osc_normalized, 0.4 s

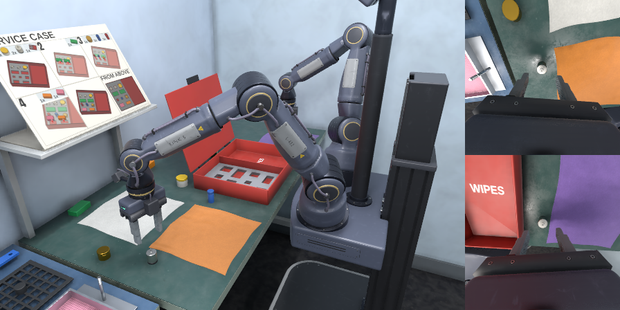R 326 -310 106, 0 0 -100, 17 -99 0, 55. L 442 511 96, 0 0 -100, -25 -97 0, 57. Base. Camera -91 1068 657, 41 -81 -42, -90 -44 -3

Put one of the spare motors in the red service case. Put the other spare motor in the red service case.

[-0.001, -0.017, -0.070, 0.001, -0.002, 0.007, 0.00, -0.003, 0.010, -0.023, -0.006, 0.002, -0.022, 0.02, 0.000, 0.000, 0.000]
